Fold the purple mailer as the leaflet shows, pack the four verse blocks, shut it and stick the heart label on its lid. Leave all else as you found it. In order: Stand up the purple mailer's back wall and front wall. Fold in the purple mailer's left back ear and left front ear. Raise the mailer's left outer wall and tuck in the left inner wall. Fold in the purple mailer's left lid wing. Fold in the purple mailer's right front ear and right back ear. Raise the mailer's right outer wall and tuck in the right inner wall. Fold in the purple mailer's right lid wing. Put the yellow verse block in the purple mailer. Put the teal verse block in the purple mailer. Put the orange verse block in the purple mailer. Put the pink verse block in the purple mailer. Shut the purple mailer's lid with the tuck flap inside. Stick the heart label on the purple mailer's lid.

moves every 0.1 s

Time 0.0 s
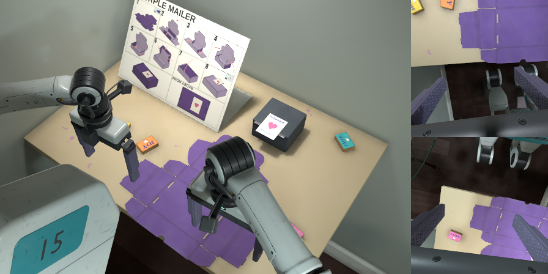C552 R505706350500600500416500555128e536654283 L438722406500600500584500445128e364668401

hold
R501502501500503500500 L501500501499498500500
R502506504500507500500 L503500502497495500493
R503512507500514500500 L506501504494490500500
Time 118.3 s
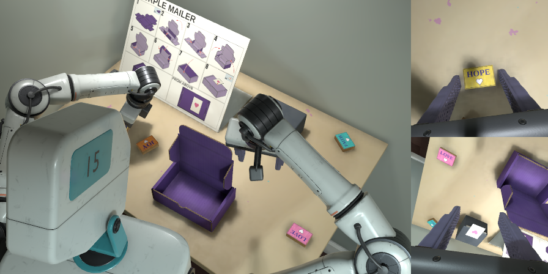C552 R525706397510594533405500530072e565669322 L430765470460591514534500594072e395683424

L500500500500500500460
hold
hold
L500500500500500500460
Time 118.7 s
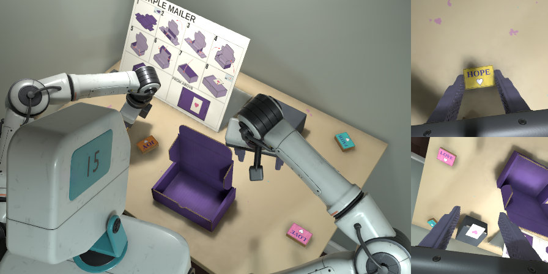C552 R525706397510594532405500530072e565669322 L430765470460591514534500594055e395683424

L500500500500500500490
L500500500500500500490
L500500500500500500490
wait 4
R506504505500502500500 L500494500
R514510512500506500500 L500487498500502500500
R524517520501510499500 L501480490500509500500
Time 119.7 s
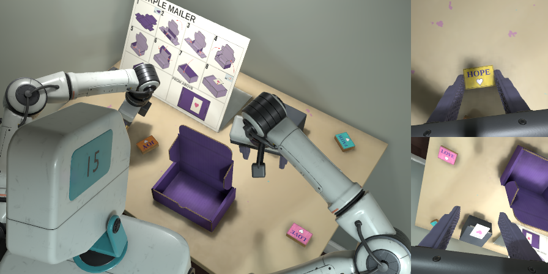C552 R530709401512594532407500536072e566670323 L430762469461591516537500593055e394681424

R532523527501513499500 L501476480500517500500
R536526531501515499500e502506512 L503477469500526500500
R539528534502517498500e500504515 L509481460499533500500
R540528535502517498500e500505518 L515483454499537501500
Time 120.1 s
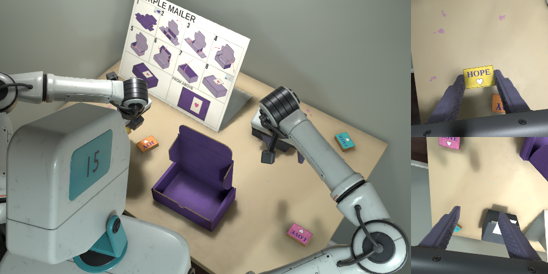C552 R546721415521593529418501557072e567672329 L433752455471591531573499569055e384671418

R541529535502517499500e499506521 L522485453499538501500
R540529534502517498500e497506524 L528487453499538500500
R540529534502517498500e495506527 L532488452499538500500
R540528535502517498500 L534488451499537500500
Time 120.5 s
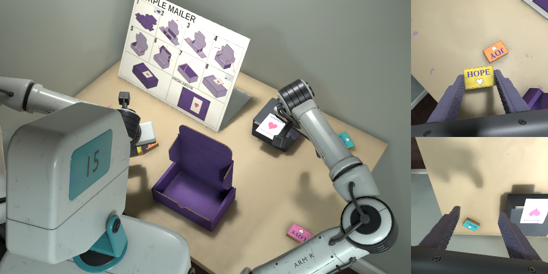C552 R564734429530593524435501576072e565675340 L446746434493590543599500517055e379664413

R541529535502517498500 L536489452499536501500
R540529535502517498500 L539492456499535501500e512495497
R540528535502516498500 L544496463499533500500e518499500
R537527533502515498500 L548502475498529500500e524505505
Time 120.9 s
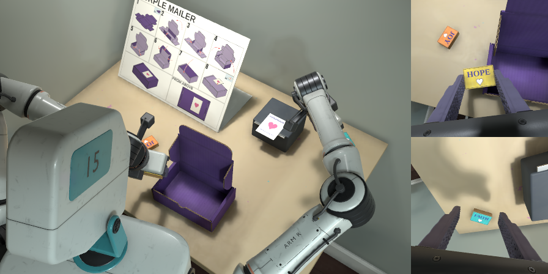C552 R582747444537592516456502590072e560681356 L463743416514590541594501466055e384662412

R534525531502515499500 L549507487498524500500e527510508
R526519524502511499500 L540508496499517499500
R516512516502507499500 L527507500500511499500
R507504508 L513504500
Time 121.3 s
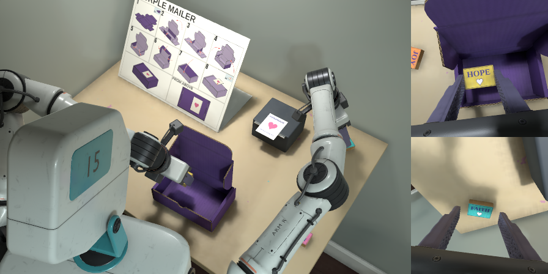C552 R592754453540591512471501596072e553690370 L478746414522591535584501446055e394666415

R502501503501501499500 L504501501
L500500501500500499500
hold
L499500500500500500500
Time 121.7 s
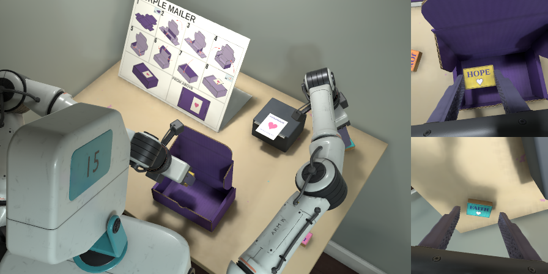C552 R592754453540591512471500596072e553690371 L478746414523591535584500446055e394666415

hold
R500500500
hold
L500500499
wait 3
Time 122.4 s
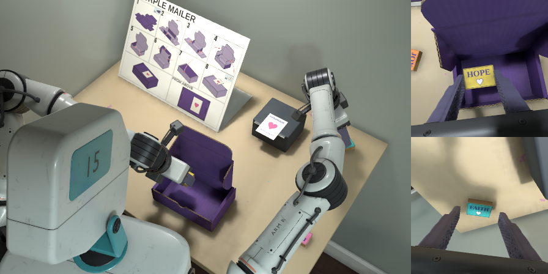C552 R592754453540591512471500596072e553690371 L478746414523591535584500446055e394666415

L502507503
R501501500 L504515506
R504507502 L506524510
R507514503 L507530511
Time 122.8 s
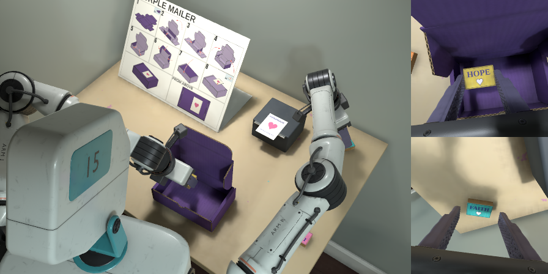C552 R593756453540591512471500596072e552691371 L480754417523591535584500446055e397669417

R510521504 L506530509
R512524504 L504525505
R509519503 L502517502e507505502
R505511502 L501510501
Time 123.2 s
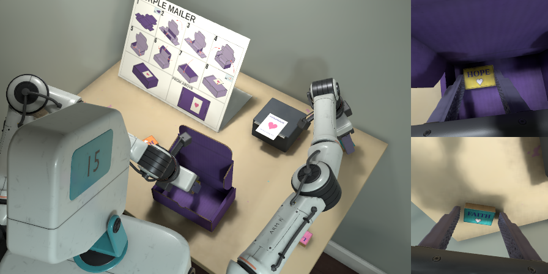C552 R597765455540591512471500596072e552697374 L482764419523591536584500446055e401674419

R502504501 L499504500
hold
L500500500
R500500500500501500460 L500500500500500500510
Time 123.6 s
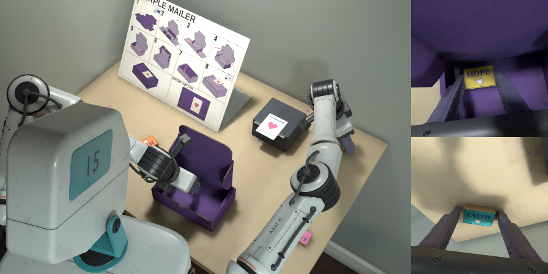C552 R597765455540591512471500596072e551698374 L482765419523591535584500446055e401674419

R500500500500501500460 L500500500500500500506
R500500500500500500460
hold
R500500500500500500460
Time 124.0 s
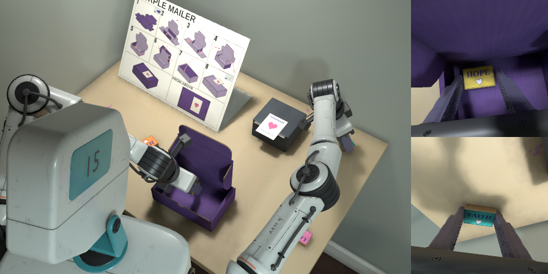C552 R598766455540591512472500596055e551698375 L482765419523591535584500446061e401674419

R500500500500500500490
R500500500500500500490
R500500500500500500490
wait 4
R500494499 L500495500
R498486498 L499489499
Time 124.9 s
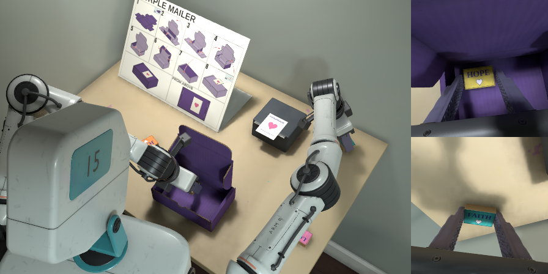C552 R597764455541591512472500596055e551698374 L482763419523591535584500446061e401674419

R494476493500499500500 L497479496
R488470487 L493472493499499500500
R480465478500498500500 L484469491497495500500
R473464471 L472472492494490500500
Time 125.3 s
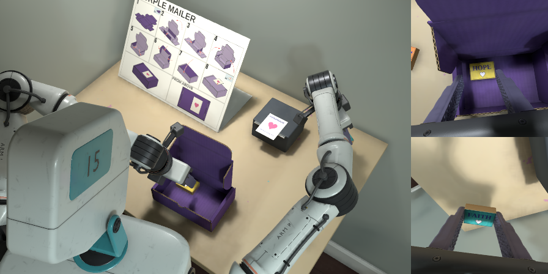C552 R591750448541590514469500595055e556688366 L476751416521592534587498450061e395669417

R470464468500498501500e517477465 L459480497489483500500e462493497
R469465466499497501500 L450488505484476500505
R470466464499496501500 L450495514481471500500
R470467463499496501500 L453501521480469501511
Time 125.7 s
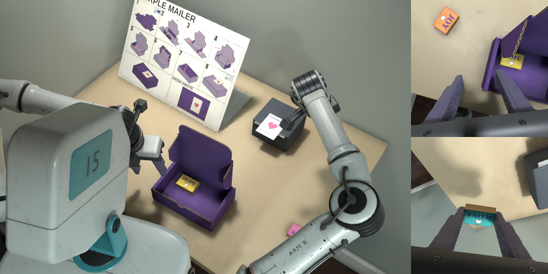C552 R577734433540590516464499593055e563678350 L456746420513598517599489487061e375670417

R471469461499496501500 L462505531480468501500
R471471459498496500500 L473508540481469500500e480519505
R470474458499495500500 L485510547482472500500e496518508
R469477457499494501500 L494510552484475501500e511518512
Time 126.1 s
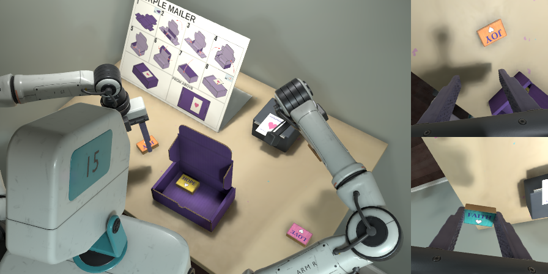C552 R564722415539590520457499590055e566674335 L445750438511599492594493534072e366679420

R467480458498493501500 L503510552487479501500e523517514
R463484461498492501500 L509509548490483500500e529516513
R456486468499491501500 L510508537494488500500
R451488476499491501500e491485495 L508505524497492500500
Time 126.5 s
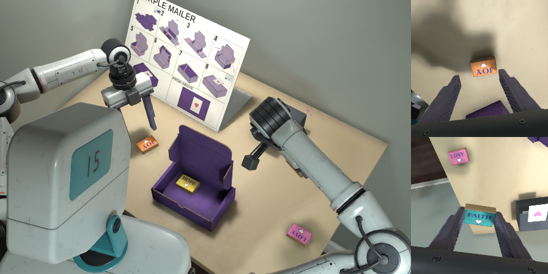C552 R547715399536590524446499584055e567672325 L448753456513597480583500556072e377686426

R446490485499491501500e485479505 L505502512
R443493492499491501500e481477513
R441496497499491501500e477476519 L501500500501500500500
R440499501499492501500e473476522
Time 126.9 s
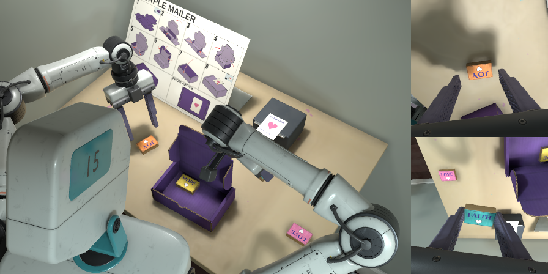C552 R522712396533590528435500576055e559662329 L449753458514597480582500557072e380687426

R441504504499491501500e471478524
R442508506500491501500e470481525
R446517507500491502500e472486526
R453527508499490502500e476492527
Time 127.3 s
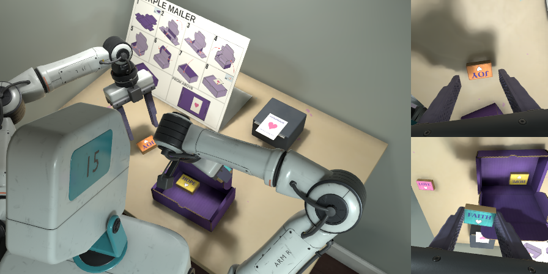C552 R499717398529590532426501567055e546654340 L449753458514597480582500557072e380687426

R466539509499490501500e484501527
R479547510500491501500e492508526
R492549511500492501500e501513522
R502547510500494501500e506515518
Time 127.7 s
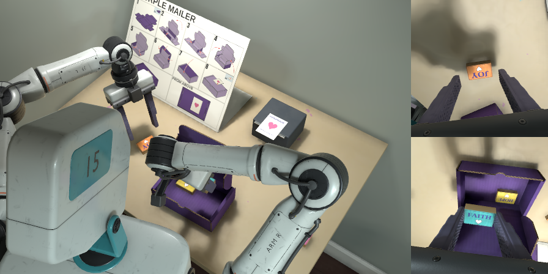C552 R492737403525590535418501557055e542656351 L449753458514597480582500557072e380687426

R505536507500496501500e507513512
R504523504500497501500e506508507
R502511502
hold
